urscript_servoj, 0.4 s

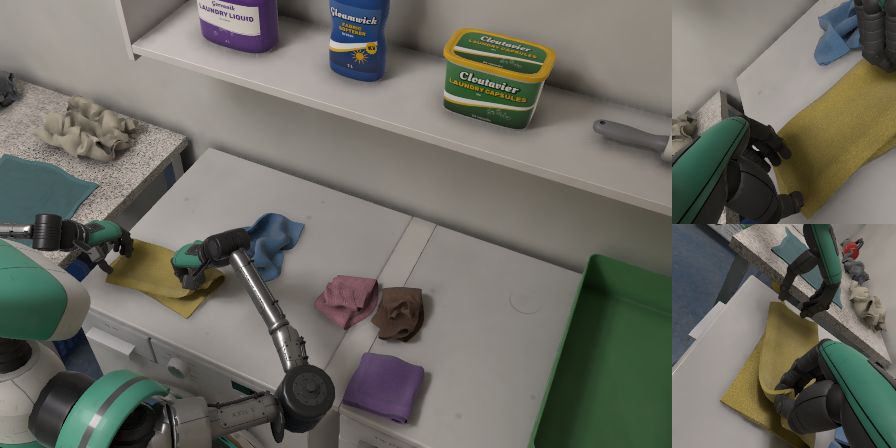R joints 82 45 -63 109 97 -69 -26, 478 -39 897, 1 5 -100, 10 99 5, 0, tips 14 44 122, 18 58 125, 3 57 125, -12 51 122, -27 54 110. L joints 96 67 -79 138 54 -78 69, 464 151 898, 6 -1 -100, -99 9 -6, 38, tips 15 -21 125, 21 -74 125, 4 -74 125, -12 -71 122, -28 -76 110. Torso joints 162. Base. Camera -224 -719 2066, 62 30 -72, 44 -90 0
servoj([1.4391, 0.7909, -1.0969, 1.9008, 1.6865, -1.2121, -0.4610]) # right
rq_move(255) # right
set_thumb([0.014, 0.044, 0.122]) # right
set_index([0.018, 0.058, 0.125]) # right
set_middle([0.003, 0.057, 0.125]) # right
set_ring([-0.012, 0.051, 0.122]) # right
set_little([-0.027, 0.054, 0.110]) # right
servoj([1.6747, 1.1663, -1.3800, 2.4153, 0.9452, -1.3690, 1.1982]) # left
rq_move(154) # left
set_thumb([0.015, -0.021, 0.125]) # left
set_index([0.021, -0.074, 0.125]) # left
set_middle([0.004, -0.074, 0.125]) # left
set_ring([-0.012, -0.071, 0.122]) # left
set_little([-0.028, -0.076, 0.110]) # left
set_torso([0.162])
set_base([0.000, 0.000, 0.0000])

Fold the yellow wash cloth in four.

servoj([1.4571, 0.7743, -1.0866, 1.8763, 1.6980, -1.2296, -0.4574]) # right
set_thumb([0.020, 0.074, 0.105]) # right
set_index([0.019, 0.038, 0.117]) # right
set_middle([0.005, 0.045, 0.120]) # right
set_ring([-0.012, 0.052, 0.122]) # right
set_little([-0.028, 0.054, 0.110]) # right
servoj([1.7090, 1.1308, -1.3467, 2.4263, 0.9993, -1.4298, 1.2056]) # left
rq_move(131) # left
set_thumb([0.015, -0.016, 0.124]) # left
set_index([0.021, -0.078, 0.125]) # left
set_middle([0.004, -0.077, 0.125]) # left
set_ring([-0.013, -0.077, 0.122]) # left
set_little([-0.028, -0.080, 0.109]) # left
set_base([0.000, 0.000, -0.0001])
